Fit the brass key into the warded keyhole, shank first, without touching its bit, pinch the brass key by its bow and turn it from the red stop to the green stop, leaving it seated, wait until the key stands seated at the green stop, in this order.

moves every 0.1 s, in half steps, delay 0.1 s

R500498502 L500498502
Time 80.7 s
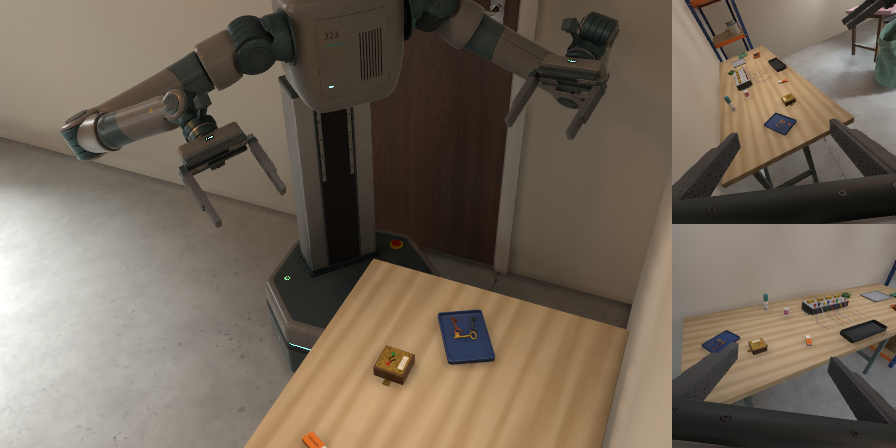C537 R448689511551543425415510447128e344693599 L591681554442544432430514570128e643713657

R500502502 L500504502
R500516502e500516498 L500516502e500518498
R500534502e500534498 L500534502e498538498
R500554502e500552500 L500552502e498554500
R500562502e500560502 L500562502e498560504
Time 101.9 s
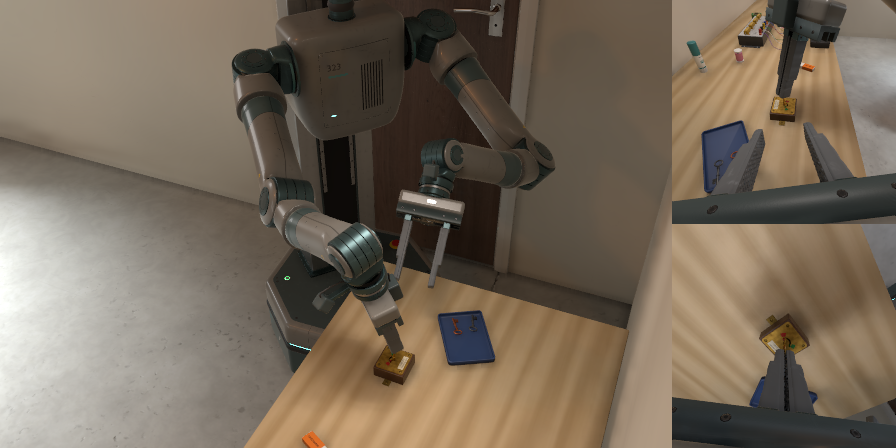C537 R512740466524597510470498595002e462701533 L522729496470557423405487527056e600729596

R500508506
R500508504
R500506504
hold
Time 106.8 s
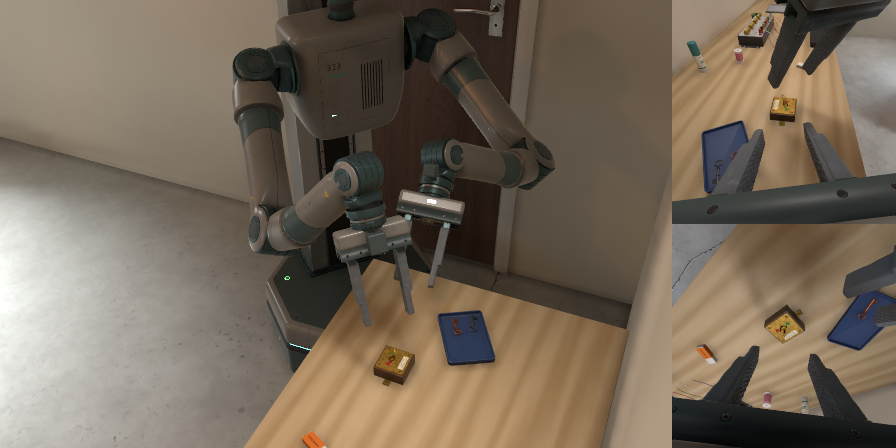C537 R509725470515589458596496526070e453724538 L522729496470557423405487527056e600729596

hold
hold
hold
R500498500
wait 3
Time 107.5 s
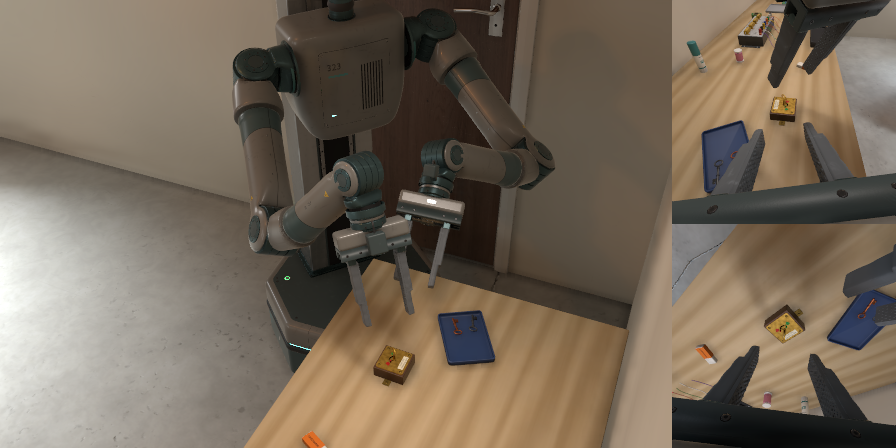C537 R509725470515590458596496526070e453723538 L522729496470557423405487527056e600729596

hold
hold
hold
hold
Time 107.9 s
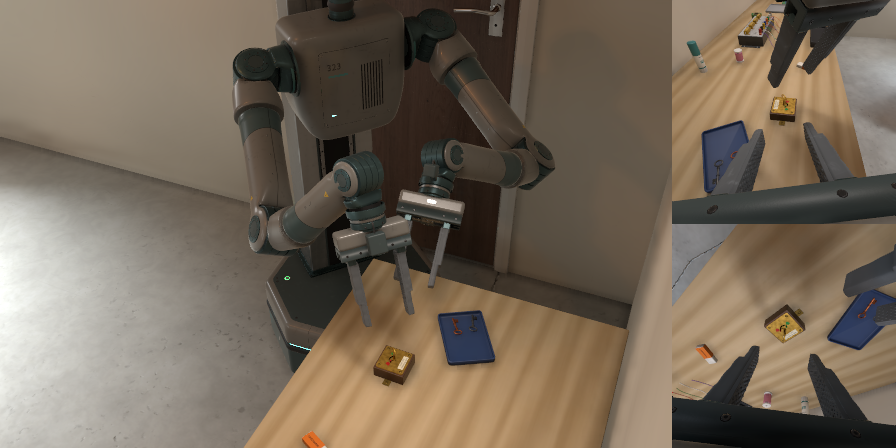C537 R509725470515590458596496526070e453723538 L522729496470557423405487527056e600729596

hold
hold
hold
hold
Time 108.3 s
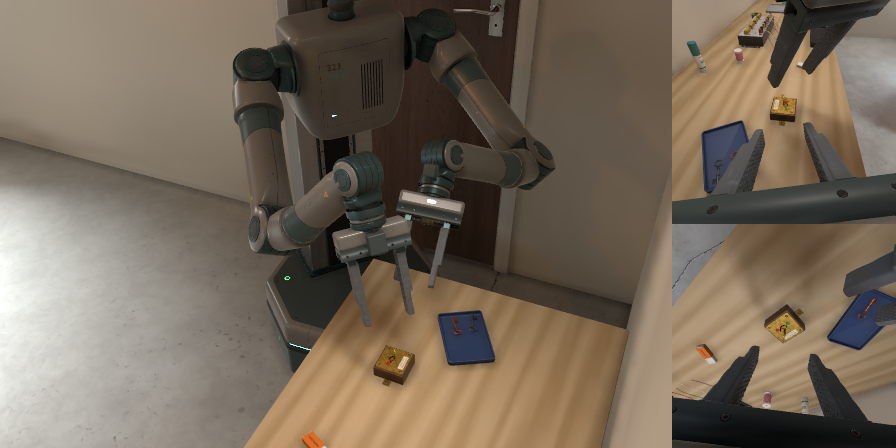C537 R509725470515589458596496526070e453723538 L522729496470557423405487527056e600729596

hold
hold
hold
hold
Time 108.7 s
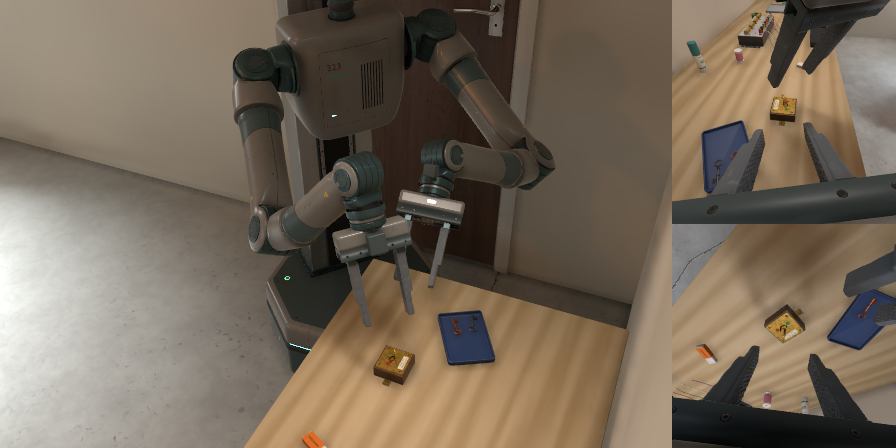C537 R509725470515589458596496526070e453723538 L522729496470557423405487527056e600729596

hold
hold
hold
hold
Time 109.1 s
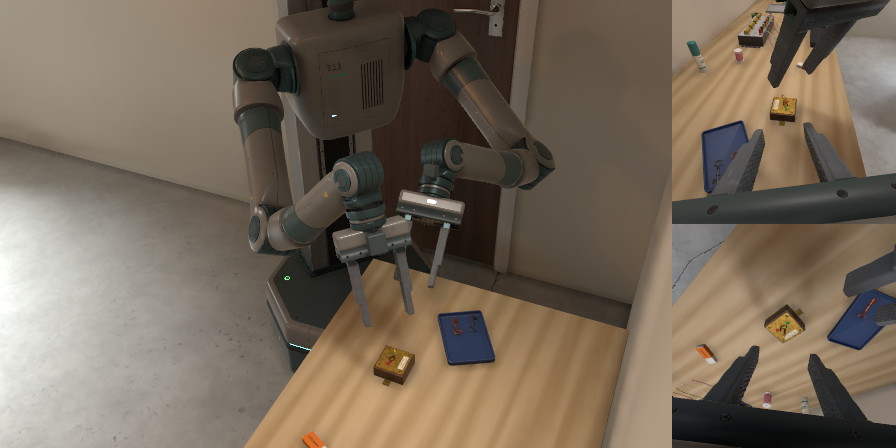C537 R509725470515590458596496526070e453723538 L522729496470557423405487527056e600729596

hold
hold
hold
hold
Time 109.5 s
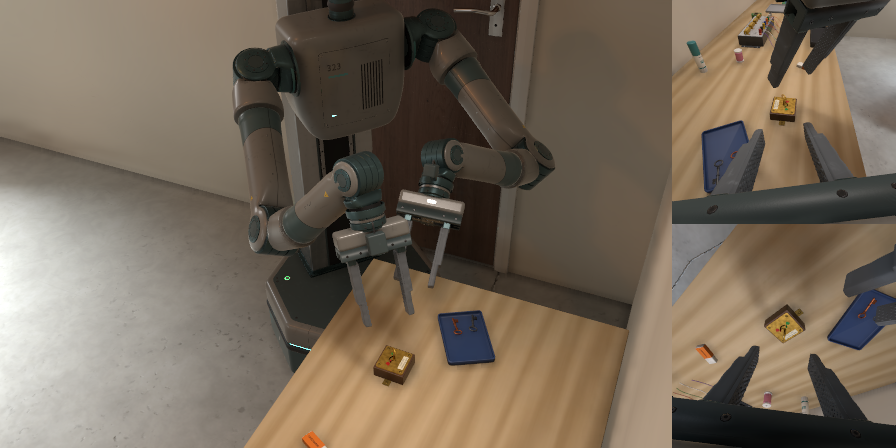C537 R509725470515589458596496526070e453723538 L522729496470557423405487527056e600729596

hold
hold
hold
hold
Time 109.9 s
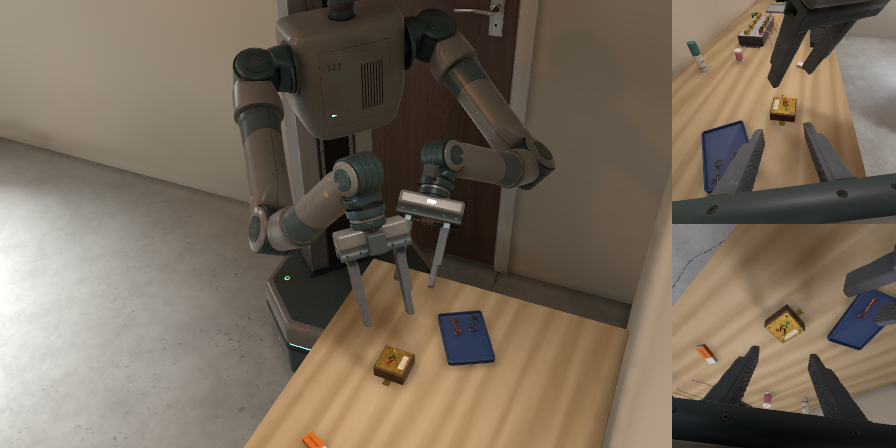C537 R509725470515589458596496526070e453723538 L522729496470557423405487527056e600729596

hold
hold
hold
hold
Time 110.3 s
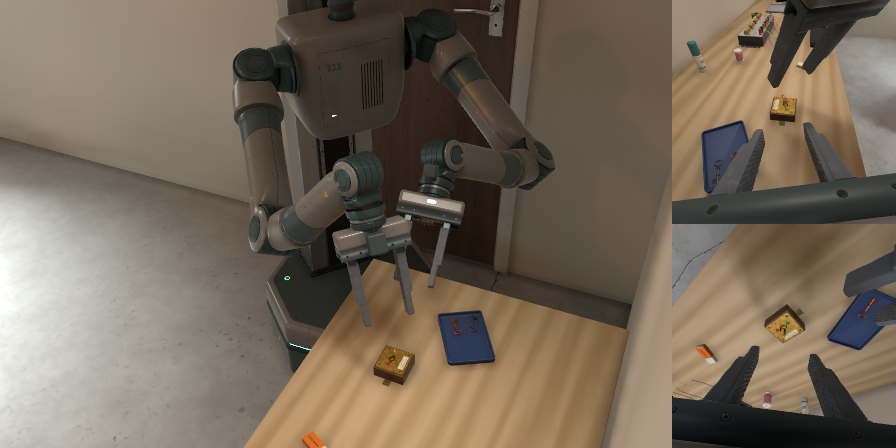C537 R509725470515589458596496526070e453723538 L522729496470557423405487527056e600729596

done
